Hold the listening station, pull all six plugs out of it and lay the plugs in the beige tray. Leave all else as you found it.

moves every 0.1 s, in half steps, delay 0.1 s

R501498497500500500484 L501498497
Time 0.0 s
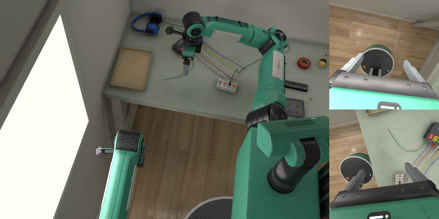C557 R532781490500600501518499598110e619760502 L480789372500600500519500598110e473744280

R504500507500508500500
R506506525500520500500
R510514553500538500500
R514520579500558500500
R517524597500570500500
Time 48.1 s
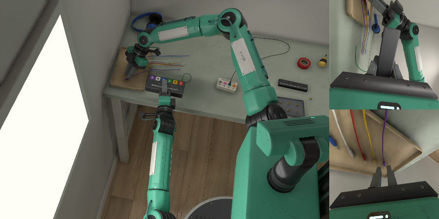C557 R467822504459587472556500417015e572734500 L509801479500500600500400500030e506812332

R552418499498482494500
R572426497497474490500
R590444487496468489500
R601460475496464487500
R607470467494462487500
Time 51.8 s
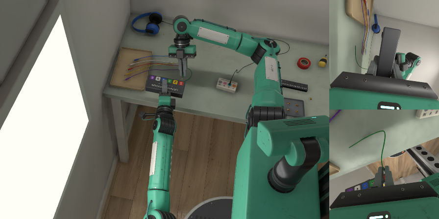C557 R529802491509584446595476478006e614772502 L509800479500500600500400500030e506812332

R415510522507522510500e447334510
R402508528508528512500e429344499
R396512530509528514500
R394514531509526514500
R394514529509526514500
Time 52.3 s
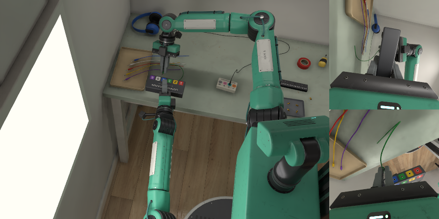C557 R506805498493587451590485460006e599737503 L509800479500500600500400500030e506812332

R395514526507528515500
R400518522504528513500
R427538500504522513500
R454560479504518511500
R471562482502512508500
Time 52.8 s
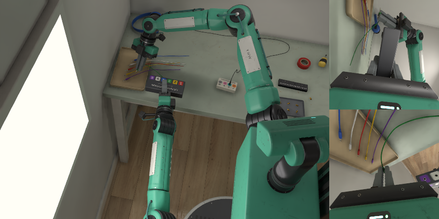C557 R479813504473587459580497440006e578731500 L509801479500500600500400500030e506812332

R479552494501508504500
R489540499
R497524499
R501508497
R503500497
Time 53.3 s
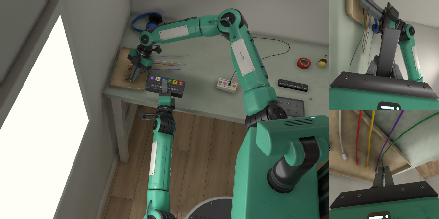C557 R473826502467587462575500434006e572735500 L509801479500500600500400500030e506812332

hold
hold
R501496497500500500510
R501496497500500500509
hold
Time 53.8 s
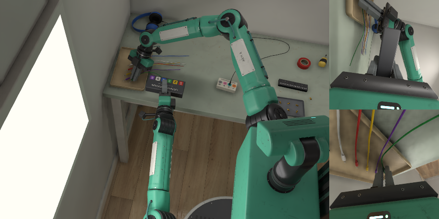C557 R473827502467587462575500434015e572735500 L509801479500500600500400500030e506812332

hold
R503494497
R503480497
R501460497
R501438497
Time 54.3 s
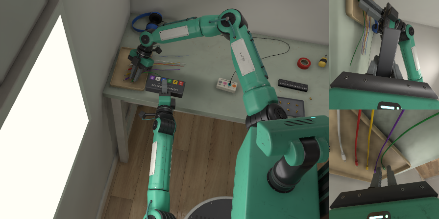C557 R473825502467587462575500434015e573735500 L509801479500500600500400500030e506812332

R503422497
R503416497
R503416495500498500500
R505416494505492503500
R509416489509484503500
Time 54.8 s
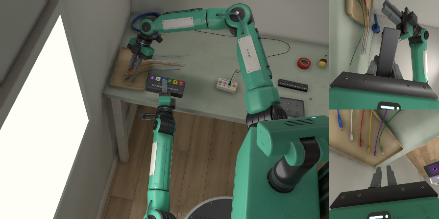C557 R474805502467587462576500435015e578728500 L509800479500500600500400500030e506812332

R523426478521464508500
R532440469531442511500
R539458465535428512500
R541474462536424510500
R541484462536422508500
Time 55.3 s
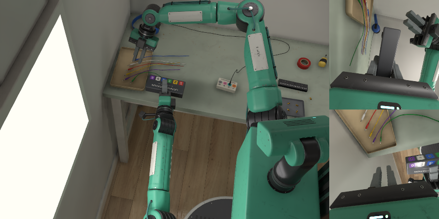C557 R480788496474592470594518473015e586722499 L509800479500500600500400500030e506812332

R541486462533420506500
R543486462530420503500
R543486462527420500500
R541484462527418498500
R541484462524418497500
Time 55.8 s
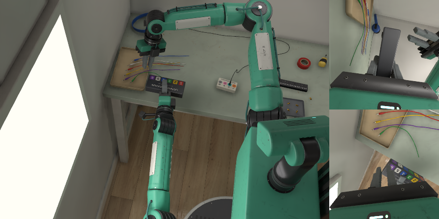C557 R491784486487598485583519552015e592721499 L509800479500500600500400500030e506812332

R541484464521420494500
R538484467519424492500
R530488474512442492500
R519492481508462493500
R510494491503482497500
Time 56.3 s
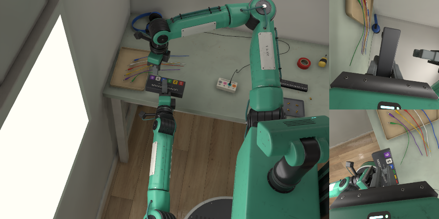C557 R501781478498600498529502596015e593718498 L509800479500500600500400500030e506812332

R505496494
R503498497500500500500
hold
R501500497500500500540
R501512497500500500540
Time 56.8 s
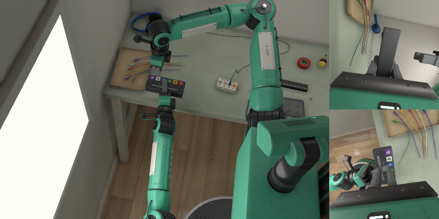C557 R502781477500600500521500598015e593718498 L509801479500500600500400500030e506812332

R499526498500500500540
R499536498500500500540
R499542498
R499544498
R499544498
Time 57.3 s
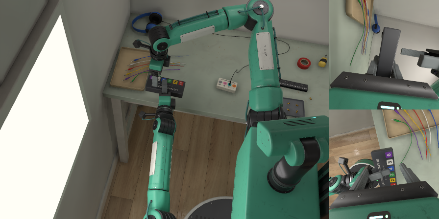C557 R501789477500600500521500598087e591720498 L509801479500500600500400500030e506812332

R501542497
R501538497
R501532497
R501526497
R503514497
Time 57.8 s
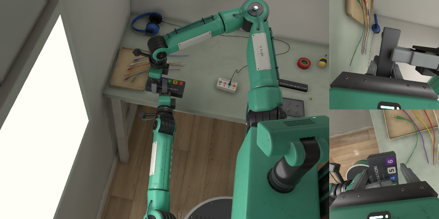C557 R501801477500600500521500598087e589722499 L509801479500500600500400500030e506812332

hold
hold
hold
R501496497502500499460
R501498497502500499460
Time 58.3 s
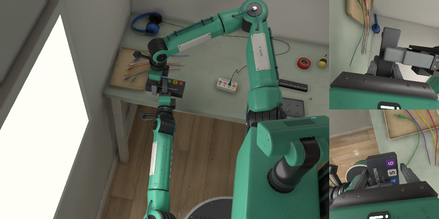C557 R501803477500600500521500598087e589723499 L509800479500500600500400500030e506812332

R501498497500500500460
R501498497500500500460
R502496499500500500490
R501496497500500500490
R501498497501500502490
hold
R502498499500500500500
